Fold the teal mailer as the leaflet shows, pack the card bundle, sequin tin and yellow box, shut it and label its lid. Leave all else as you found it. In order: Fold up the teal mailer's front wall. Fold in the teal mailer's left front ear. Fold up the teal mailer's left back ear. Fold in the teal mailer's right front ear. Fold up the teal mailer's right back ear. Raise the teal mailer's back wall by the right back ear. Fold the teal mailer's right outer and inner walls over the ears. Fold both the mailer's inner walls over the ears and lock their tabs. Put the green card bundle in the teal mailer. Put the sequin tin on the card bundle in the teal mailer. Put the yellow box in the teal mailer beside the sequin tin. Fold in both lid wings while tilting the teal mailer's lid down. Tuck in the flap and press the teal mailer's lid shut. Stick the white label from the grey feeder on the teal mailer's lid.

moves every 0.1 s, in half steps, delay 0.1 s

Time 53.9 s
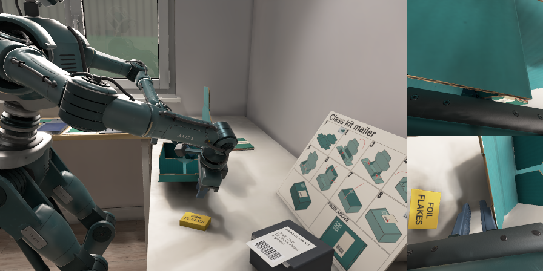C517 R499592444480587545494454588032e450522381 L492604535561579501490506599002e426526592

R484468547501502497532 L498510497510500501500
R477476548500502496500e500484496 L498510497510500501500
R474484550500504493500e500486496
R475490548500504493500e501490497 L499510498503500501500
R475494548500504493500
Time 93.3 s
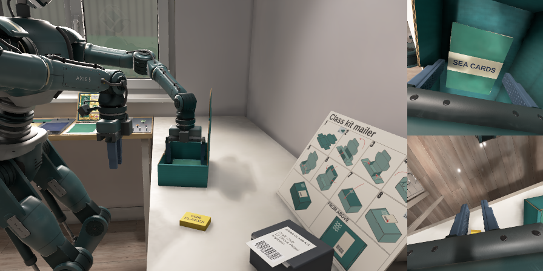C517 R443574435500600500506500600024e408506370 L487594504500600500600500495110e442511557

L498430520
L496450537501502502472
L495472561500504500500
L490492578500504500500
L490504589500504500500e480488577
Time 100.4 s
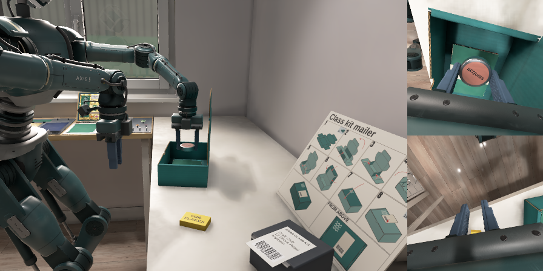C517 R444574435500600500506500600024e408506370 L488594515500600500600500495054e441510564

L500550500
L500532500
L500520500
L500516500
L500508500
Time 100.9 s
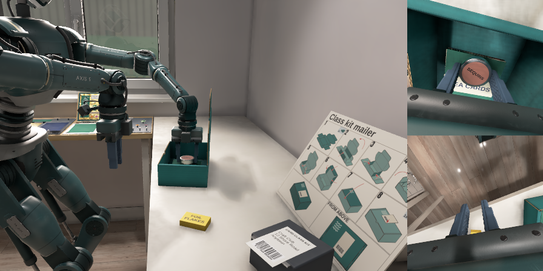C517 R444574435500600500506500600024e408506370 L488603515500600500600500495054e441515562

L500502500500500500516
hold
hold
hold
hold
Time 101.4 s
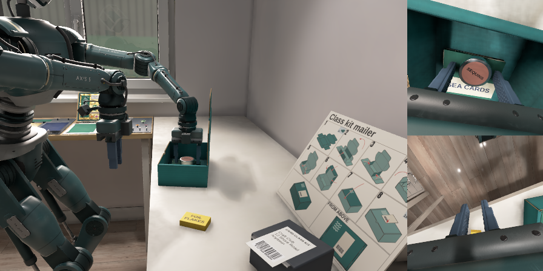C517 R444574435500600500506500600024e408506370 L488604515500600500600500495070e441515562

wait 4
R541514487500506500540 L500462500
R581526475500514500540 L501424502
R594532470500516500540 L501412506
R597532471500516500535 L497420511e497448527
R597532471500516500500 L494434529e494454534
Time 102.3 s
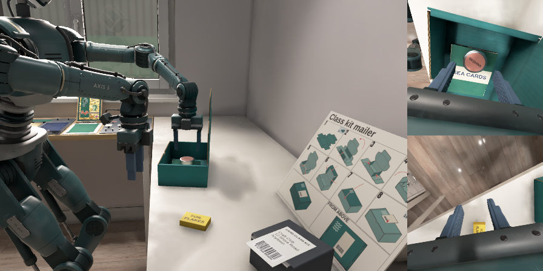C517 R463580429500600500517500599054e414508375 L487586516500600500600500495070e441505567

R597530471499516498500 L491450547e487462549
R594532470499516498500 L486470566e481472562
R597530471499516498500 L484480579
R597530471500514500500 L481488586
R590528475502514499500e548516553 L482488587500500500470
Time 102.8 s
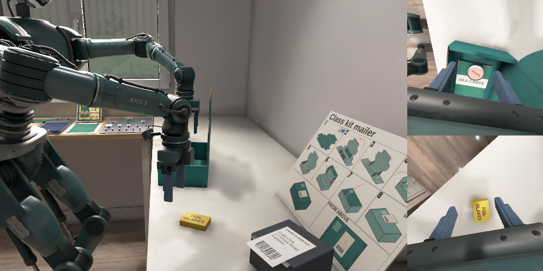C517 R489589421499600500531500595071e427513386 L483578534500600500600500495070e435498585

R555518483 L481488590
L480488588e461486563
R502500499499500498500 L482488587e459484557
L482488587
L482488587
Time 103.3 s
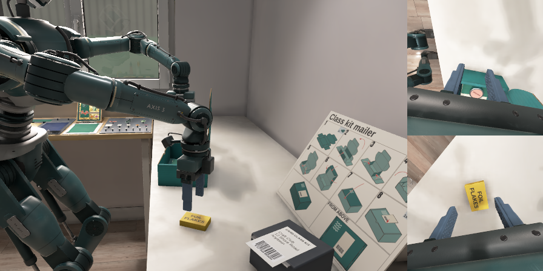C517 R496591419500600500535500594071e430514390 L478574558500600499600500495040e423495603

L483490582503500501500
L490494550
L496498516
hold
L500500500500500500500
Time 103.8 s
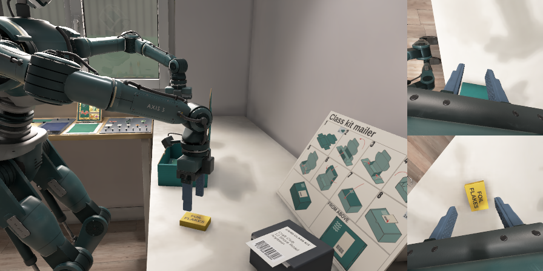C517 R496591419500600500535500594071e430514390 L475573569500600500600500495040e416495609

R501504502
R504530502
R505556501500502500486
R504558500
R504546502
